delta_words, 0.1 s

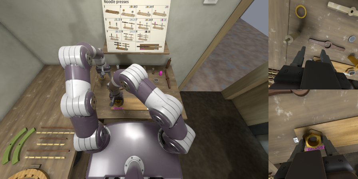R -131 700 336, 1 100 0, 100 -1 -1, 65. L -232 591 509, 0 100 0, 99 0 10, 54. Base. Head 0 57. Camera 742, 0 84 54, 100 0 0

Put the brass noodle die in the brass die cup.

R right 1 up 17 away 1 B500500500 E499500
